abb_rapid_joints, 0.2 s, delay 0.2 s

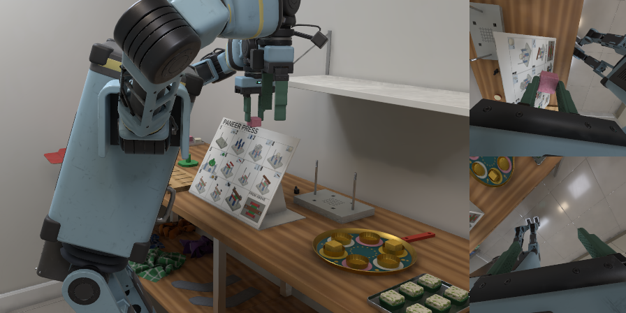R joints 16 121 40 121 -44 100 -133, 289 -321 441, 0 0 -100, 0 -100 0, 110. L joints 122 48 -76 126 112 -104 9, 347 194 330, 0 1 -100, -95 -31 0, 33. Torso joints 469. Base. Camera 74 -1286 603, 14 96 -25, 99 -14 2
T_ROB_R: MoveAbsJ [15.9,121.3,39.6,121.2,-44.1,99.6,-132.6], vmax, fine, tool0;
T_ROB_R: g_MoveTo 110.0;
T_ROB_L: MoveAbsJ [122.2,48.3,-76.2,125.6,112.0,-104.1,8.9], vmax, fine, tool0;
T_ROB_L: g_MoveTo 33.0;
Set_torso [469.1];
Set_base [0.0,0.0,0.0];

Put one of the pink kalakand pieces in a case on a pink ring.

T_ROB_R: MoveAbsJ [15.7,121.4,39.6,121.1,-44.0,99.5,-132.6], vmax, fine, tool0;
T_ROB_L: MoveAbsJ [122.2,48.4,-76.2,125.6,112.0,-104.1,8.8], vmax, fine, tool0;
T_ROB_L: g_MoveTo 32.1;
Set_base [-0.3,-46.8,-1.4];
